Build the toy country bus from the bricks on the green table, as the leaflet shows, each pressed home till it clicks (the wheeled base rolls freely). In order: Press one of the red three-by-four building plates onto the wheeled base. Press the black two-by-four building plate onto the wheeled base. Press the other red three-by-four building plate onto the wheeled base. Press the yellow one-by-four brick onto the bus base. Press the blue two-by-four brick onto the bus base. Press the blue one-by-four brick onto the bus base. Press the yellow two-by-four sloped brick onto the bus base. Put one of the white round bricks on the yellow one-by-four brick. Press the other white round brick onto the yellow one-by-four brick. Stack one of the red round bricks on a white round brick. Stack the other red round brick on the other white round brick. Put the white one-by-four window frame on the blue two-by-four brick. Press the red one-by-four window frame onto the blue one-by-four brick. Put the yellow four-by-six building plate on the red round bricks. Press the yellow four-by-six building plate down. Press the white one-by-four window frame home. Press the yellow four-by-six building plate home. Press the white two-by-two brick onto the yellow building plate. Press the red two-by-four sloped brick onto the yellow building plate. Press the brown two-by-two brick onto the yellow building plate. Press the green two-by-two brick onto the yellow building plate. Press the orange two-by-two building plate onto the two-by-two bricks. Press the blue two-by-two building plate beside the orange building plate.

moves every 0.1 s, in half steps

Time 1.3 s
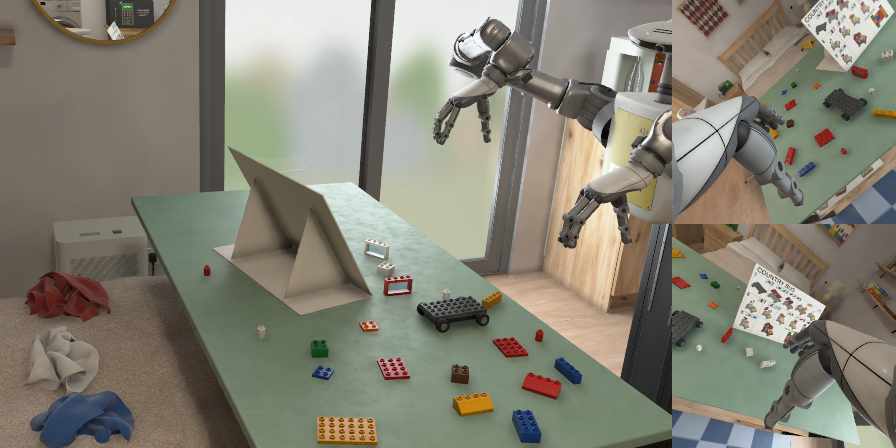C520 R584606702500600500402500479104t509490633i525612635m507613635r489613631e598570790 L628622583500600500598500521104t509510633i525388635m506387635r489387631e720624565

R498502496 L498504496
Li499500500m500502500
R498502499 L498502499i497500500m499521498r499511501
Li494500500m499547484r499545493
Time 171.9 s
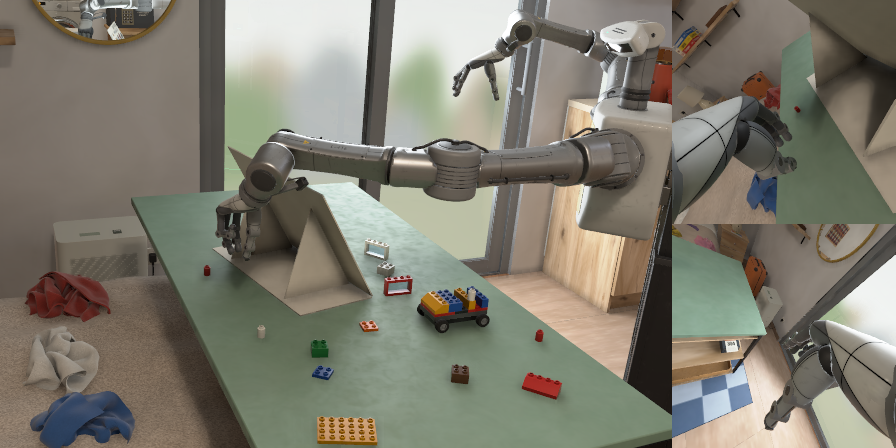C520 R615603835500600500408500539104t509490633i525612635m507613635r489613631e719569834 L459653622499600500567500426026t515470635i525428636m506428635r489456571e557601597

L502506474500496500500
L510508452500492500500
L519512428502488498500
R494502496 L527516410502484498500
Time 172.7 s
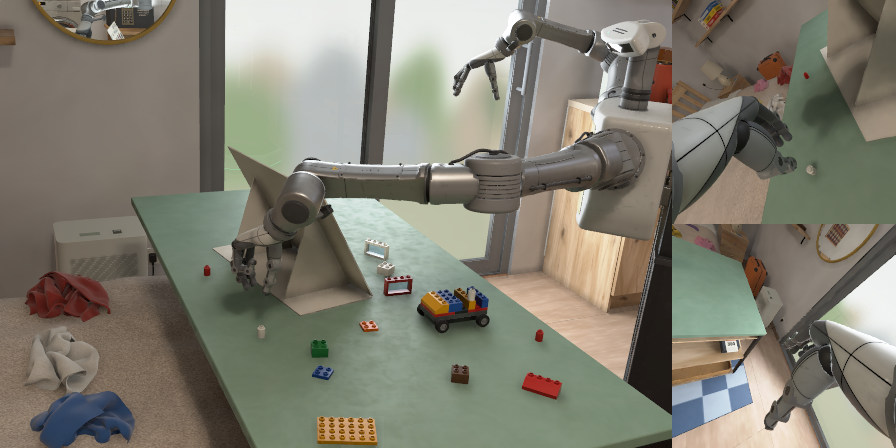C520 R615603835500600500408500539104t509490633i525612635m507613635r489613631e719569834 L471660591500600500581500441026t515470635i525428636m506428635r489456571e572599576

L511544448500488498500e538482464
L502540470500492500500e526482474
L498526486e520478480
hold
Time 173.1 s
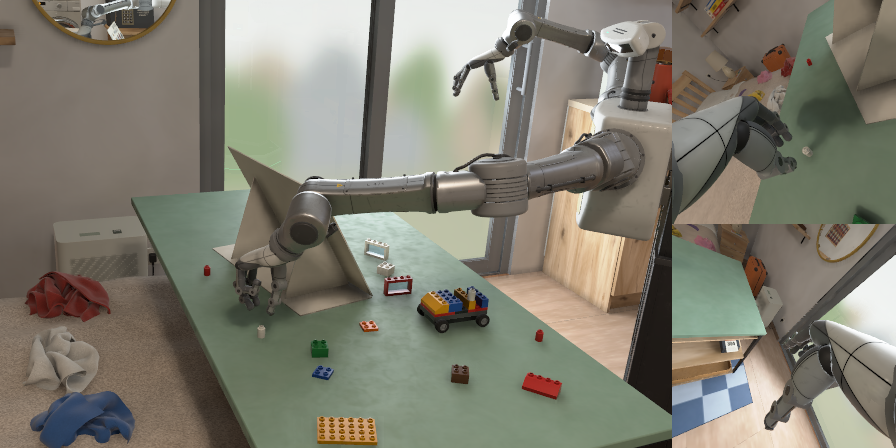C520 R615603835500600500408500539104t509490633i525612635m507613635r489613631e719570834 L473666586500600501583501445026t515470635i525428636m506428635r489456571e574600573

R496502498 L494504496
L492504496
hold
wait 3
L492504496
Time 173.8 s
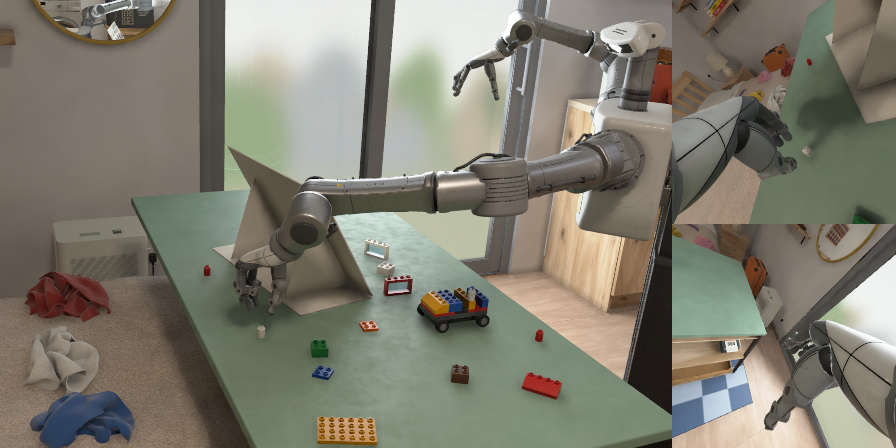C520 R615603835500600500408500539104t509490633i525612635m507613635r489613631e719570834 L473666586500600500583500445026t515470635i525428636m506428635r489456571e574600573

L490506496
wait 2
L492504496
hold
L492512504
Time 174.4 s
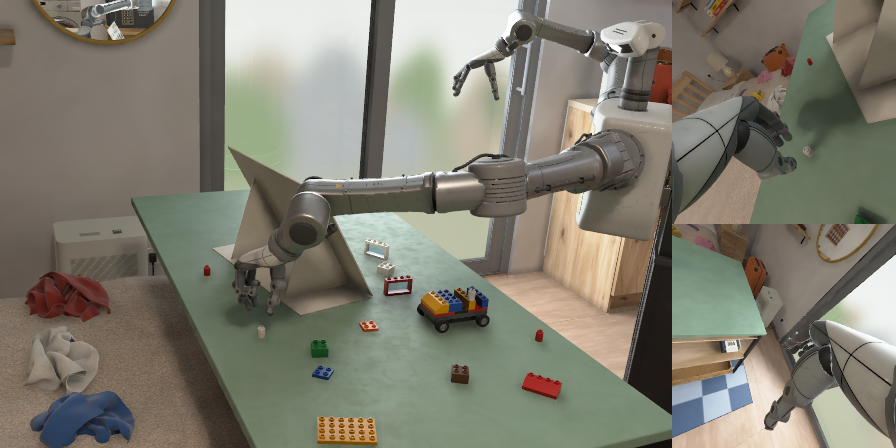C520 R615603835500600500408500539104t509490633i525612635m507613635r489613631e719570834 L473666586500600501583501445026t515470635i525428636m506428635r489456571e574601573

L494526516
L494546522498498498500
L494562514
L494566506
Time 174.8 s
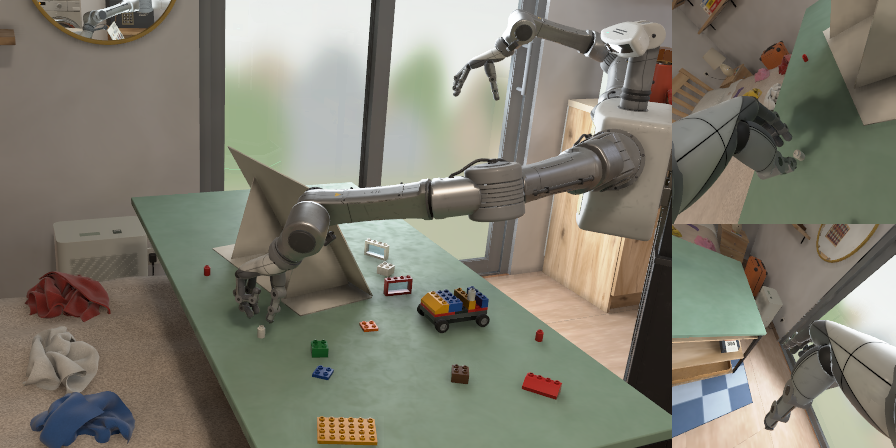C520 R615603835500600500408500539104t509490633i525612635m507613635r489613631e719570834 L473672590500600500584499445026t515470635i525428636m506428635r489456571e573604574

L494554498
L492536496
hold
hold
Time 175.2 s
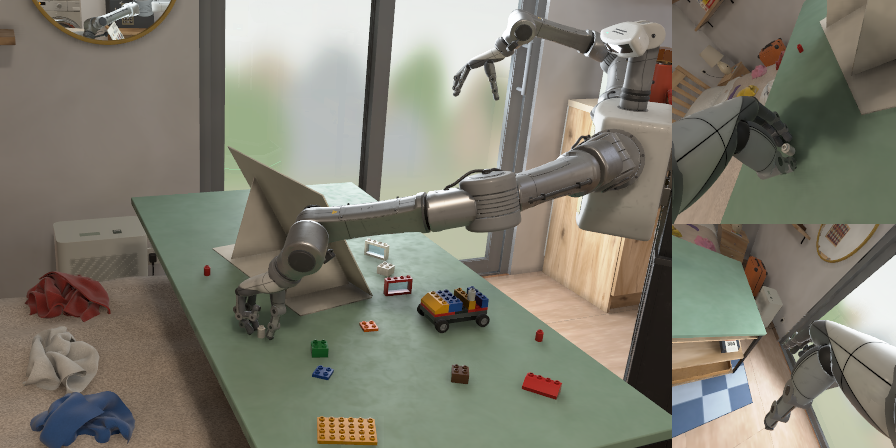C520 R615603835500600500408500539104t509490633i525612635m507613635r489613631e719570834 L473682590501600500584499445026t515470635i525428636m506428635r489456571e572608575

L492504496
hold
hold
hold
L494504496t501495500i500504500m500503500
